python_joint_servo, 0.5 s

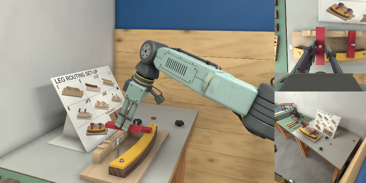R joints -61 99 73 111 -91 -84 -37, 754 11 140, 36 -10 -93, -26 -97 1, 27. Torso joints 619. Base. Camera 655 761 424, 8 -97 -23, -100 -9 2
arm.servo_j([-1.067, 1.725, 1.276, 1.938, -1.596, -1.473, -0.647])
arm.gripper.move(0.027)
torso.move(0.619)
base.move(0.000, 0.000, 0.000)

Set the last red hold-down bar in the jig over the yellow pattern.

arm.servo_j([-1.096, 1.692, 1.307, 1.903, -1.566, -1.451, -0.559])
arm.gripper.move(0.018)
